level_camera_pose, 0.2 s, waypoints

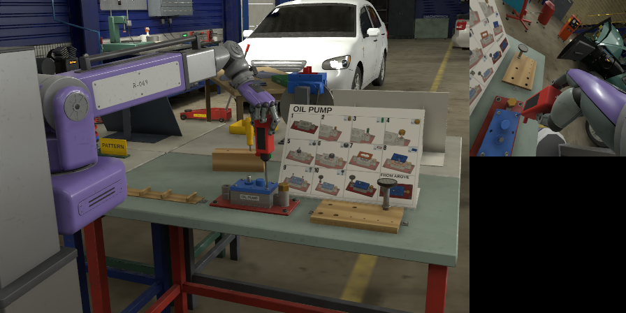R 76 318 1432, 2 100 2, 74 0 -67, 36, tips 13 18 122, 23 68 123, 9 70 123, -8 29 64, -17 31 56. Base. Camera 563, -1 27 96, 100 3 0
R519579608502600502574500433036t500500500i500500500m500500500r500500500l500500500 B500500500

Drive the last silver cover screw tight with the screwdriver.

R520579608501600502580500440021t517543481i498483495m497478490r500499500l500500501
